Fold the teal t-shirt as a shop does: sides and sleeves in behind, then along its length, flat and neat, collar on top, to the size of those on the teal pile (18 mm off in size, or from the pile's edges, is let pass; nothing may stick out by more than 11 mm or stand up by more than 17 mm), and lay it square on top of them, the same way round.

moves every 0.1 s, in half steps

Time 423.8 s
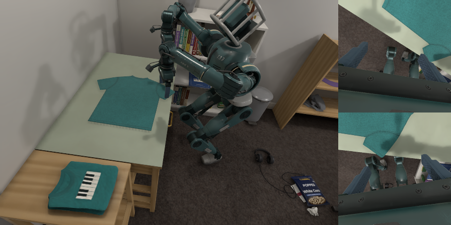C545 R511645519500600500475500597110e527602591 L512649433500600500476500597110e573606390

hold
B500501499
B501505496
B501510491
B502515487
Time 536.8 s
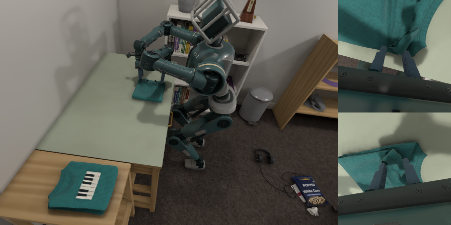C545 R473693518505599486511513598036e511632589 L511693513492599488511513599035e492621452

R502476505520500498500 L500476504520500498500
R501476503519500497500 L501476503519500497500
R500480500516500498500 L499480502516500498500
R500488500509500500500 L500488500509500500500
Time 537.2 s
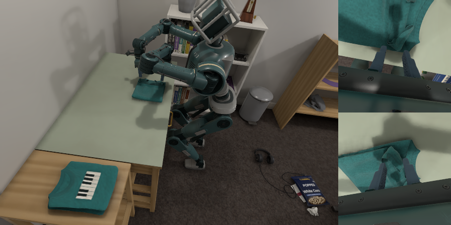C545 R473688518507600499511501599036e509627584 L511689514493600500511500599035e491621444

R500496500504500500500
hold
hold
R501504498507500499540 L497504497509500500540
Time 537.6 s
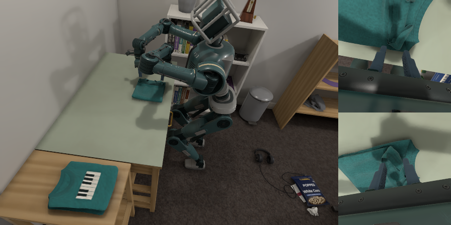C545 R473688519507600500511499599036e508626583 L511688514493600501511499599035e491620443

R501508494517500496540 L495508496519500497540
R502512490523500497540 L495512491523502497540
R502512490525500498540 L495512491525502498540e500520439
R503514493525500498536 L494514493525500498537e503520442
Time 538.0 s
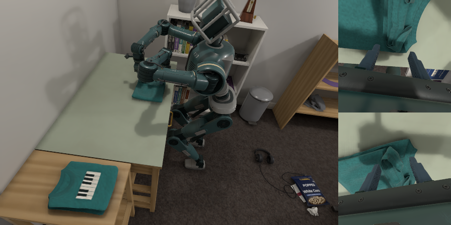C545 R474691517509598517511482598067e506625574 L510691512495598519511482598067e490624432

R503516493523500497500 L494516493521500496500
R502518494516500498500 L495518496516500498500
R501518498509500500500 L498516499509500500500
R500518500 L499516502
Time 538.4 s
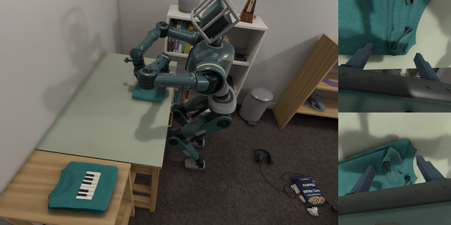C545 R474694516510596527511472595090e504626566 L509694512496596529511472595090e491629424

R499518502498500499500 L499516502
R501516503496500500500 L501514503496500500500
R500514504 L501512503
R500508511497500501500 L500508509
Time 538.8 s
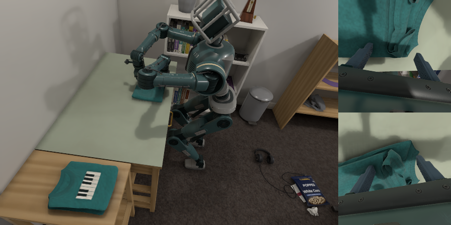C545 R474697516510596525511474596090e504628567 L509697512496596527511474596090e491631426

R502504516 L502504516
R502500520 L504500521
R501498522 L504498521
R503496523 L503496523
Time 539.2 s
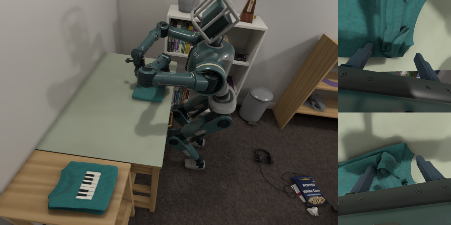C545 R474698521510596524511475596090e505628571 L510697517496596527511474596090e490631431

R503496523 L500496524
R503496523 L503494523
R502496520 L502494520
R501496513 L503496514
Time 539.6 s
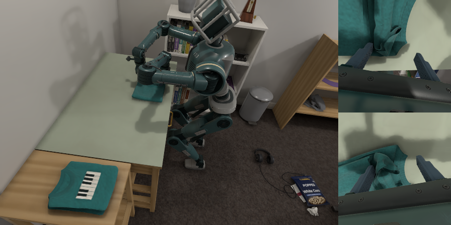C545 R475697526510596524511475596090e506627575 L511696521496596527511474596090e489631436

hold
hold
hold
hold
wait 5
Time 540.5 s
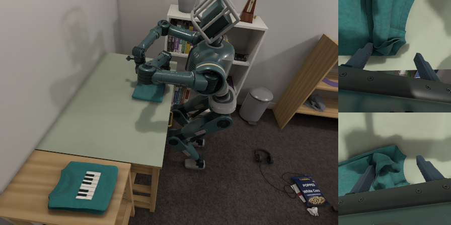C545 R475696526510596525511474596090e506627576 L511696522496596527511474596090e489631436

R503500508 L499504508
R506502516 L499506517497500501500
R506502522 L501506522
R503502523 L501504522
